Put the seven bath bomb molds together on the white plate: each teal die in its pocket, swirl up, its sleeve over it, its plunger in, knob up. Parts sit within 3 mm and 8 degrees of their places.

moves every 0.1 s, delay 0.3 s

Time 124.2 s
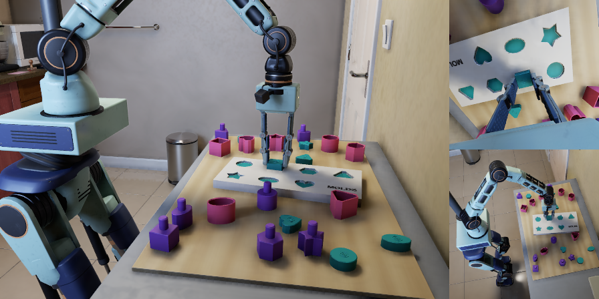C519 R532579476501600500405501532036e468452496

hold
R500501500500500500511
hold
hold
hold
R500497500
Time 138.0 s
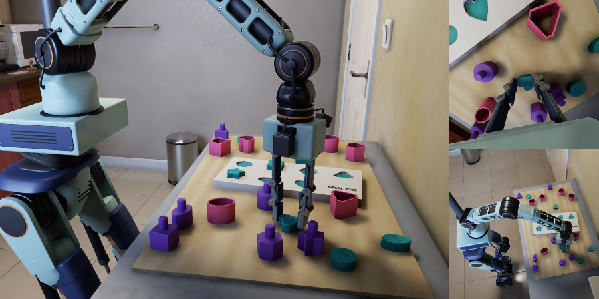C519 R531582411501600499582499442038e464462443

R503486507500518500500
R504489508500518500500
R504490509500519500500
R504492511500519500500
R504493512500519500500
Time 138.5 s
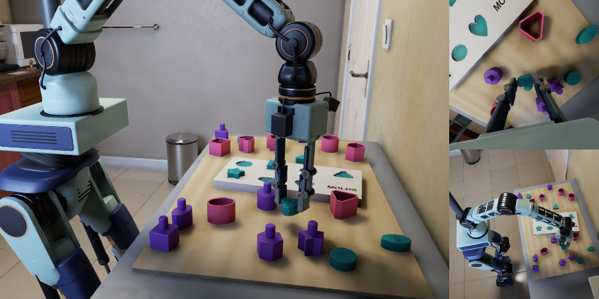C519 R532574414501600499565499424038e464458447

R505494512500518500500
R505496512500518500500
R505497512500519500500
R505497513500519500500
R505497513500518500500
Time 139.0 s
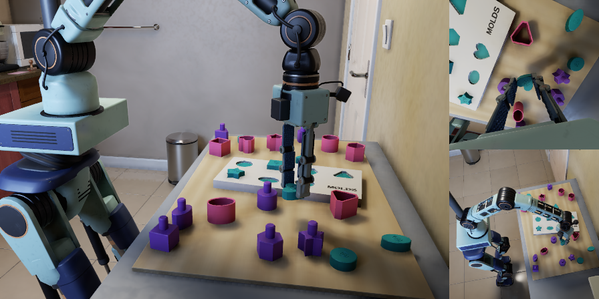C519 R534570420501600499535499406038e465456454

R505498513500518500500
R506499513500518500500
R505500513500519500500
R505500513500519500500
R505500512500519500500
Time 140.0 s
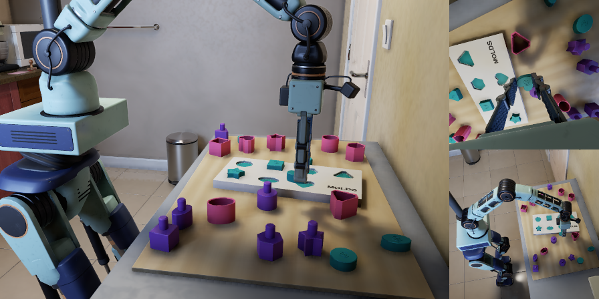C519 R540568434500600499465499406038e470456466

R505501513500519499500
R505501513500519499500
R505502513500519500500
R506503514500518500500
R506504513500516500500
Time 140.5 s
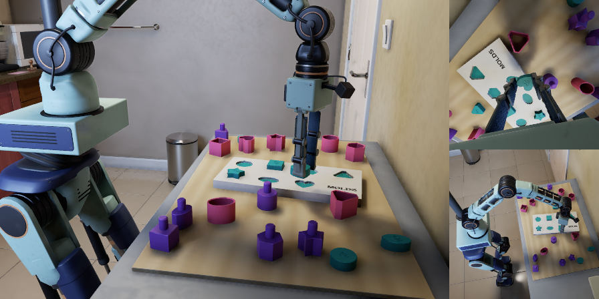C519 R543569441500600500435500424038e472457472

R505508513500513500500
R504512510500509500500
R502512505500505500500
R501508502
R500505501
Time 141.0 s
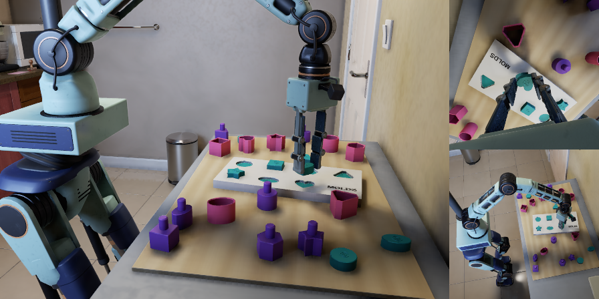C519 R546572448499600500415499447038e475460477

hold
R500501500
hold
hold
hold
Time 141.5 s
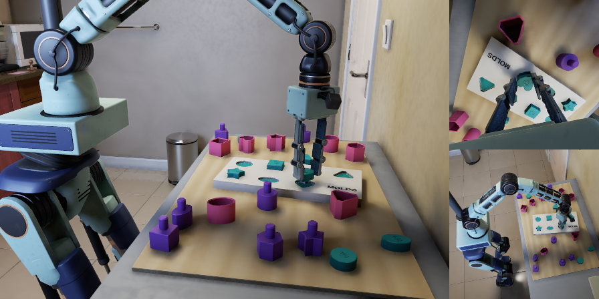C519 R546575449499600500414499449038e476461477

R501503499
R501506499
R501506499
R500505500500501499500
R500505500
R500505500500500500500
R500504500
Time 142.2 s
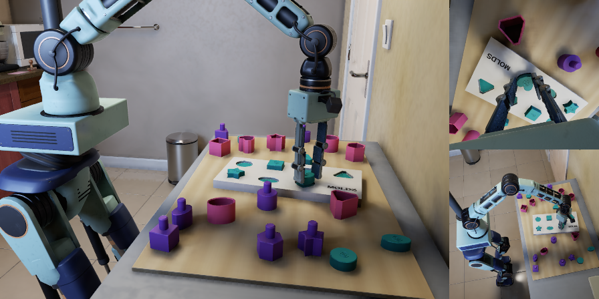C519 R547577449500600500414500449038e477462476

R500504500
hold
hold
R500501500500500500511
hold
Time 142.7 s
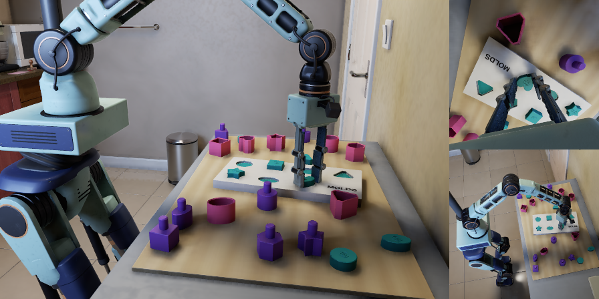C519 R546580449500600500414500450038e478463476

hold
hold
R500499500
R500493500
R500485497
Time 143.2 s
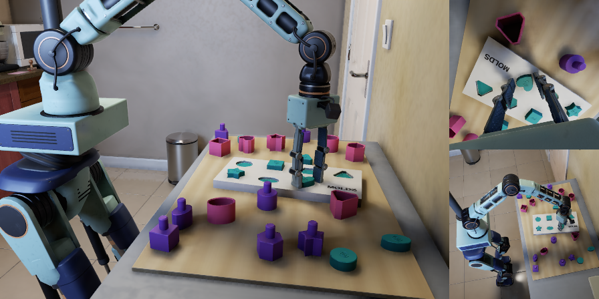C519 R546580449500600500414500450049e478463476

R500477488500497500500
R500474475499493500500
R500478461499491499500
R501485451499489499508
R501492445499487499500
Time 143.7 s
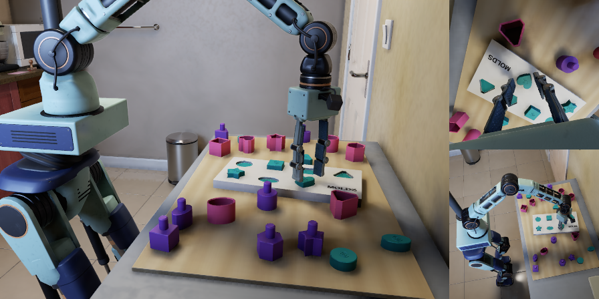C519 R546572445500600500415500447049e475460474

R501497445499487499500
R500499444499487499500
R501500444499487499500
R501501444499487498500
R501503445499488498500
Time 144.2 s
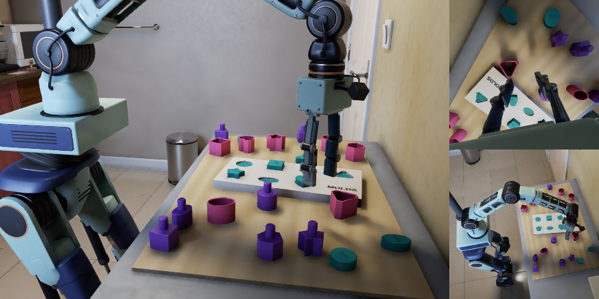C519 R547566421502600498428500431057e474463462

R501506448499488498500
R501510454499489498500
R501515467499493499500
R501517484
R501513494
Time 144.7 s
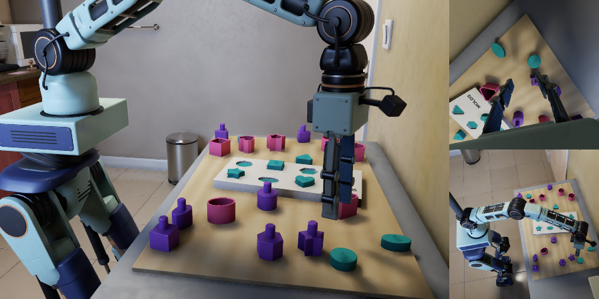C519 R547568388506600498448501415057e474481439

R500507498
R500503500
hold
hold
R500500500500499500500
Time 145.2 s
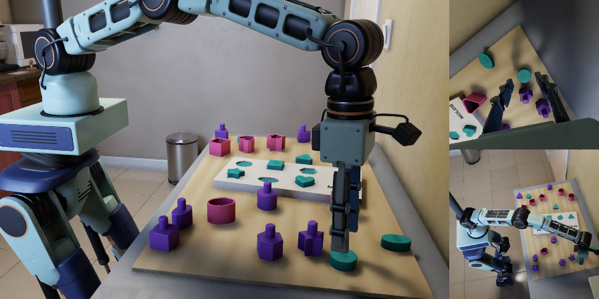C519 R547574381506600497451501413057e475487436

hold
hold
R500506500
R500512500500500499500
R501516500
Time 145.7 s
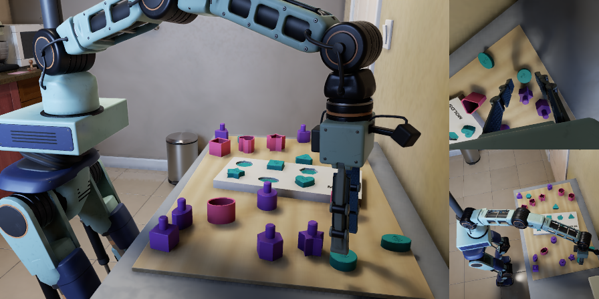C519 R547575381506600497452501412057e475487436

R501515499
R500512500
R500507500
R500502500
hold
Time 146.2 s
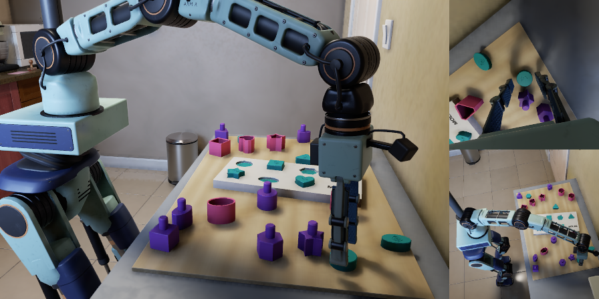C519 R547581381507600497452501412057e475490436

hold
R500500500499500500460
R500500500499500500460
R500500500500500500460
R500500500500500500460
R500500500500500500490
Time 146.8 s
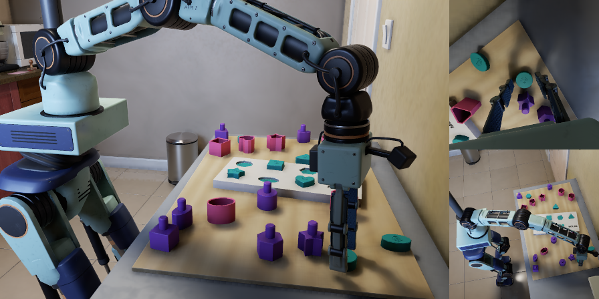C519 R547582381507600497452500412054e476489436

R500500500500500500490
R500499500500500500490
R500494500
R500486500
R500474500
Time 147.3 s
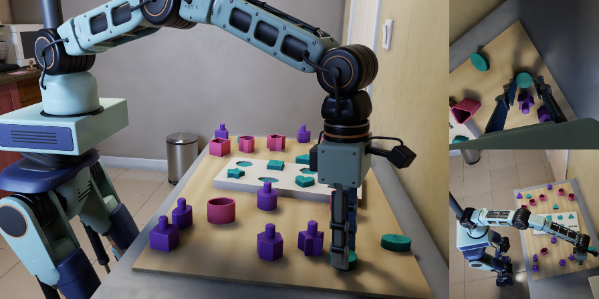C519 R547582381507600497452500412040e476489436

R499466503
R495463513501499500500
R491467525501497500500
R487474537500496500500e490453529
R484483545500496501500e488455533
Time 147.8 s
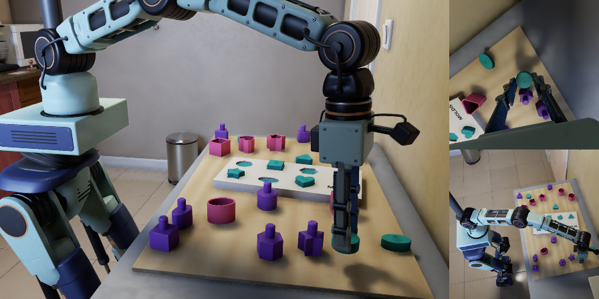C519 R547570382507600497452501412040e473480438

R483490549500496501500
R482494549501495501500
R481498550501495501500
R482499551501495501500
R482500551501496501500
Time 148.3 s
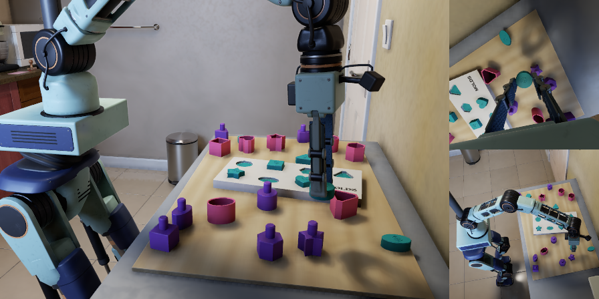C519 R539560405508600497459500409040e466456455

R483500551501496501500
R483500550500495501500
R483500550500495501500
R483500549501495500500
R482501551501495500500
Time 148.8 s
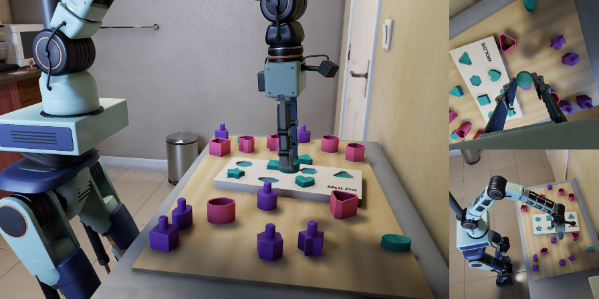C519 R530559432508600498467501405040e456443469

R482502551501496501500
R483504551501496501500
R484508549500495500500
R483513547500495500500
R485520541501496501500
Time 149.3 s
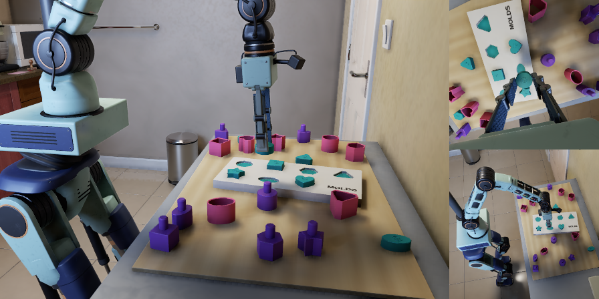C519 R520560460508600499476500403040e447436479

R489526532501496501500
R494526519
R497520508
R499512501
R500506499
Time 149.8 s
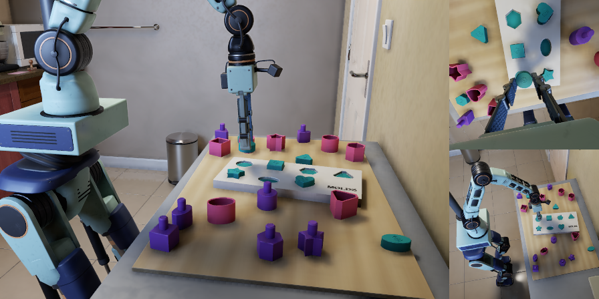C519 R513570481507600499484500401040e449436486

R500503500
hold
hold
hold
R500502499
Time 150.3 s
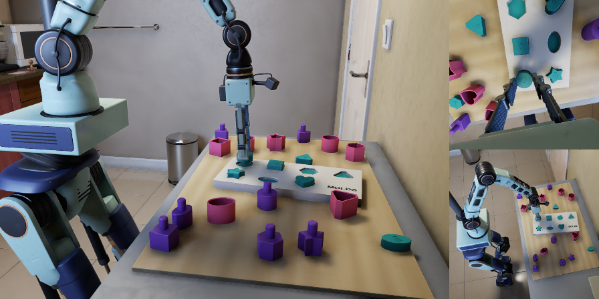C519 R512575482507600500484501401040e452438486

R500504500499499499500
R500505500
R499505500
R499505500
R500505500
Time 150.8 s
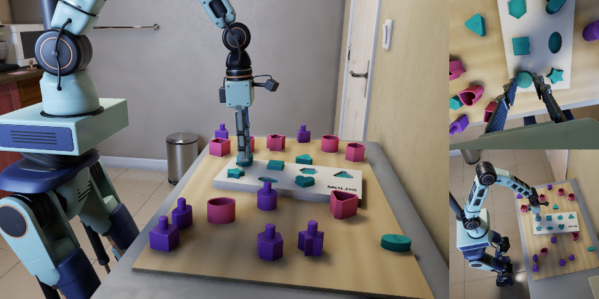C519 R512577482508600499485500401040e452438486

R500504500
R500504500
hold
hold
R500501500500500500511
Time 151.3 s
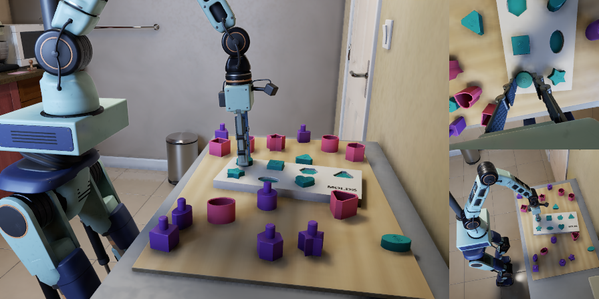C519 R512579482508600499485500401040e454439486

hold
hold
hold
R500497500
R500490501
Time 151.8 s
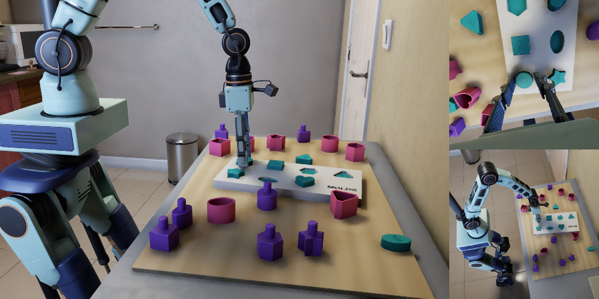C519 R512579482508600499485500401051e454439486

R500482506501497500500
R501474516501492501500
R502474529500487502500
R503480541500483502500
R503487547500481502503
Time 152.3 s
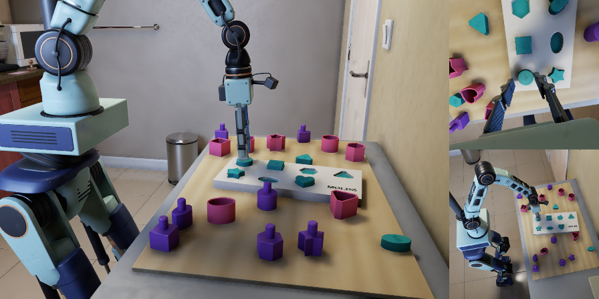C519 R512574484508600500488501401051e451438486

R502492548500482502500
R502496549500482502500
R503499550500481502500
R503501550500481502500
R502501550500482501500
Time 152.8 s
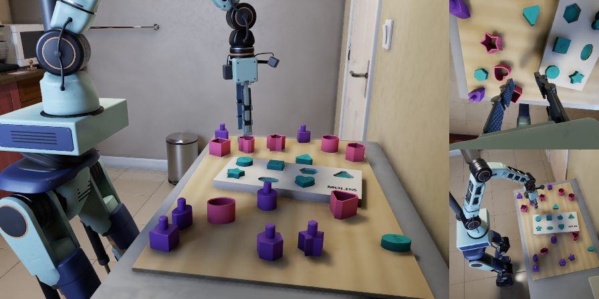C519 R514565510504600501523500403054e448436493

R502503548500483501500
R502506544500484501500
R502511535500488501500
R501514521500494500500
R500513509500498500500
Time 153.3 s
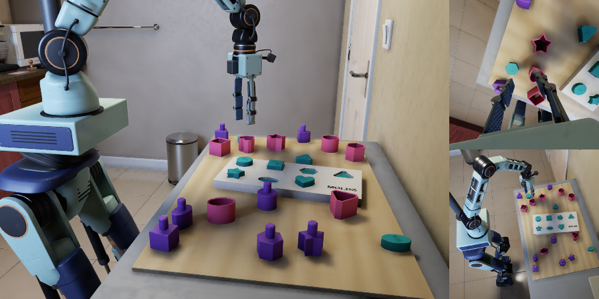C519 R515566536500600501554501416054e455442502

R500509503
R501504500
R500502499
R500501499
hold
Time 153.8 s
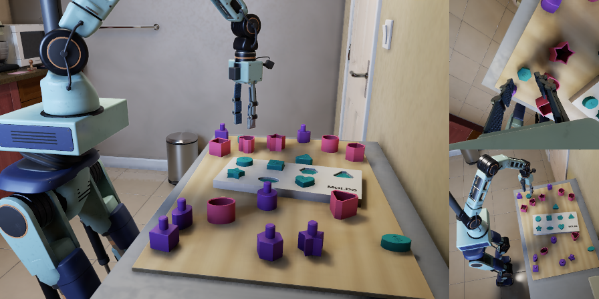C519 R515572542500600500559500419054e459446506

hold
R500504500
R500510500501500500500
R500517499
R499520499
R500518500
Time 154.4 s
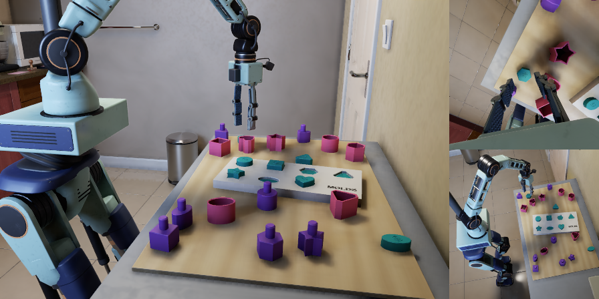C519 R515574542500600501559501419054e460447506

R500514500
R500508500
R499505499
hold
hold
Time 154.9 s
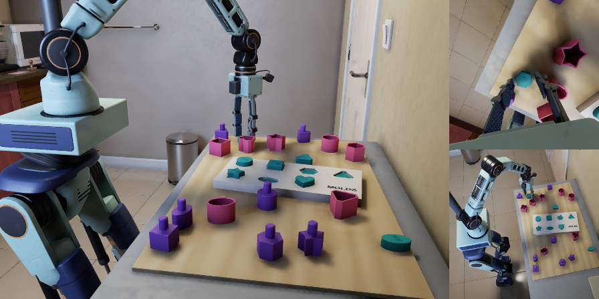C519 R515582542500600501559501419054e463450507

hold
R500500500500500499460
R500500501500500500460
R500500501500500500460
R501500500500500500460
R500500499500500500490
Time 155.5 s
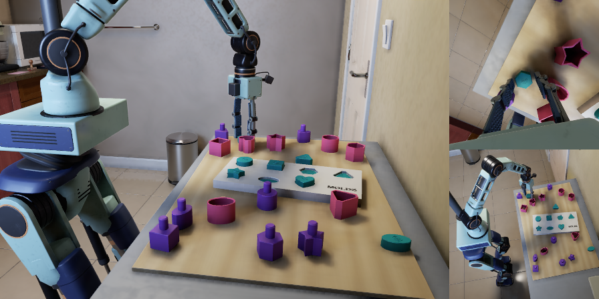C519 R515583542500600501559501419050e463450508

R500500500500500500490
R500499500500500500490
R500493500
R501485499500501500500
R503474494500504500500
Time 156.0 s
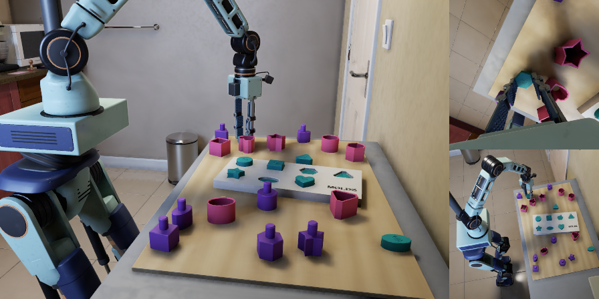C519 R515583542500600501559501419038e463450507

R507467486500508500500
R513467474500512500500
R518473463500515500500
R522481456500517500500
R524487454500517500500
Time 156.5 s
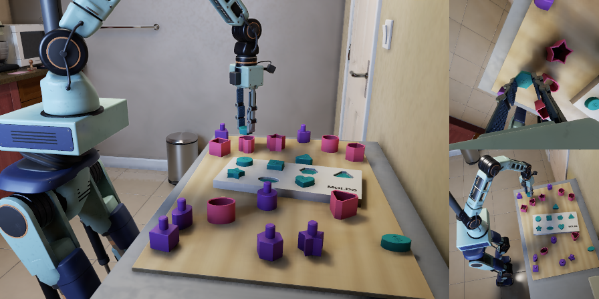C519 R517571538501600502552501414038e458444503

R524492453500517500500
R524496452500517500500
R524499452499517500500
R525499451499517500500
R524500452499516499500
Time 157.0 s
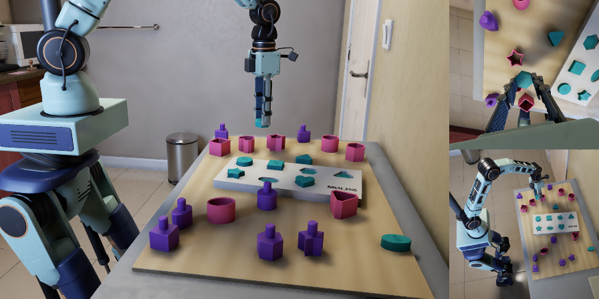C519 R529562513501600502523502403038e459443493

R524502452500517499500
R524505453500517499500
R524509453499516499500
R521515459499515500500
R517521466500513499500
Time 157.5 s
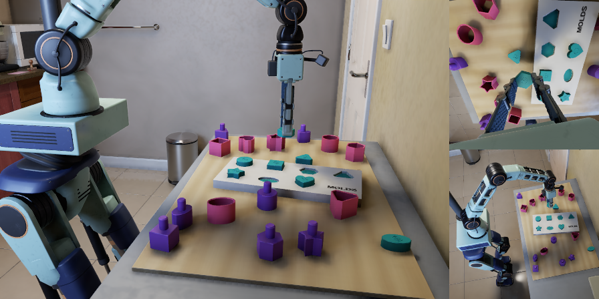C519 R542563487501600501490502400038e467450485

R510523479499508499500
R504520490499504499500
R501513498
R500507500
R500502501
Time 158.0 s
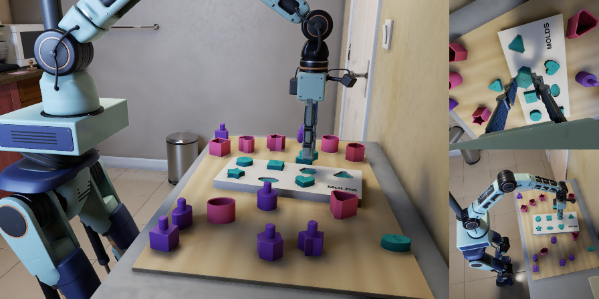C519 R551572469501600501468501405038e475459480

R500501501
hold
hold
hold
R500503500501500501500
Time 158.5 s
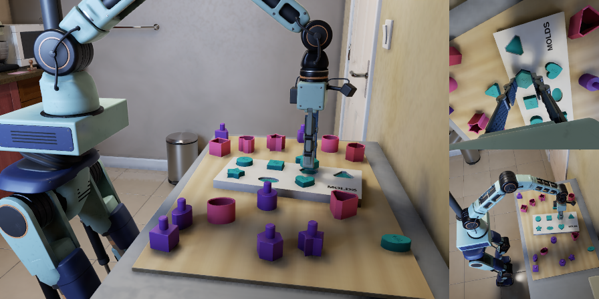C519 R551575469502600500468501405038e476460480

R500505501502500502500
R500506501
R500506500
R500505500
R500505500
R500504500
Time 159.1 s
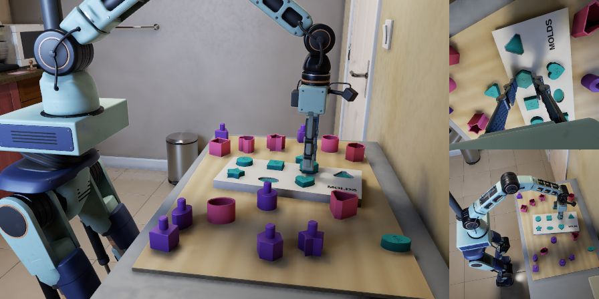C519 R551578469500600502468502405038e477462479

R500503500
R500502500
hold
hold
R500501500500500501511
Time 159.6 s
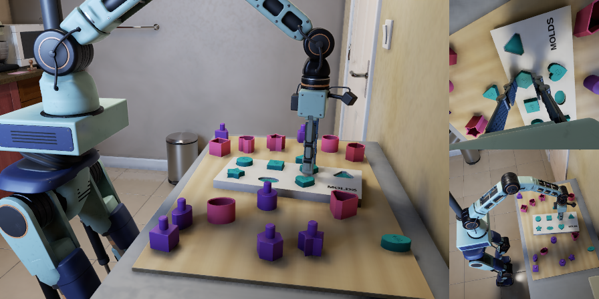C519 R551579469500600502468502405038e478463479

hold
hold
hold
R500496500
R500490500
R501482505500501499500
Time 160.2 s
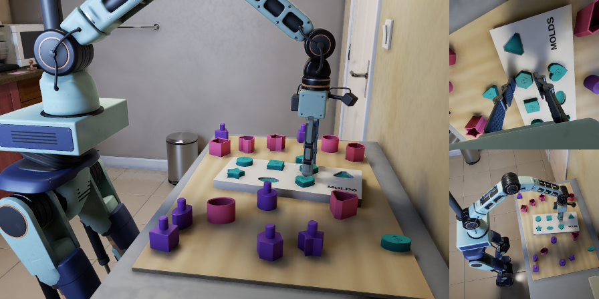C519 R551580469500600502468502405049e478463479

R502475514500502500500
R503475527500503500500
R505484540500505500500
R505495548500505500507
R505505547500504500500
